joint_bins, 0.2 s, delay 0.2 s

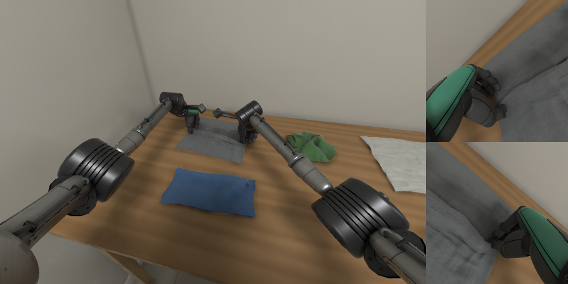R joints 64 -2 -46 49 11 -69 46, 682 -22 875, 1 0 -100, 99 -14 1, 0, tips 13 43 124, 22 48 125, 2 50 125, -13 47 122, -27 49 109. L joints 69 11 -33 33 35 -54 -3, 734 202 874, 1 1 -100, -98 18 0, 30, tips 16 -28 122, 21 -72 124, 4 -74 124, -12 -72 122, -28 -74 109. Torso joints 274. Base. Head 9 35. Camera 125 13 1337, 75 12 -65, 15 -99 -1

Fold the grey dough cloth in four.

128 128 128 127 128 128 128 0 128 128 128 128 128 128 128 128 128 128 128 128 128 128 128 129 127 128 126 128 129 127 1 128 126 128 128 132 127 128 132 127 128 132 128 128 132 128 128 128 128 128 128 128
